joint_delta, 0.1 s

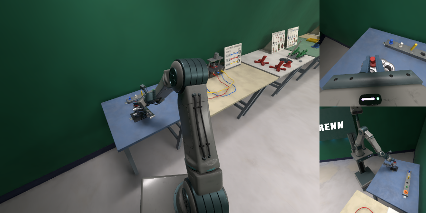R joints -7 37 8 107 99 33 44, 636 269 952, 41 70 -58, 86 -51 0, 15. Torso joints 511. Camera 5 144 1526, 71 -5 -70, -7 -100 0

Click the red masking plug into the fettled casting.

R501511500501515501480485
